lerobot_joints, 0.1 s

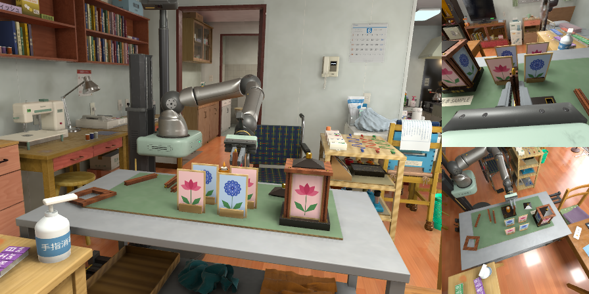R joints -14 74 -69 108 32 2 48, 451 -479 122, 0 -90 -43, -100 0 0, 15. Torso joints 446. Base. Camera 660 -1552 395, -23 95 -20, 97 24 2
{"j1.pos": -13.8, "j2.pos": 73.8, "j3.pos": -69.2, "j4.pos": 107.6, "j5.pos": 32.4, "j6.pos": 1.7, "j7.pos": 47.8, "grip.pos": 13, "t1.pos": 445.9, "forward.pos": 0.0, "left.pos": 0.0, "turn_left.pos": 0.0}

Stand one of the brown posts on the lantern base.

{"j1.pos": -13.7, "j2.pos": 73.7, "j3.pos": -69.2, "j4.pos": 107.4, "j5.pos": 32.2, "j6.pos": 2.1, "j7.pos": 47.5, "grip.pos": 27, "t1.pos": 445.9, "forward.pos": 0.1, "left.pos": 0.0, "turn_left.pos": 0.0}
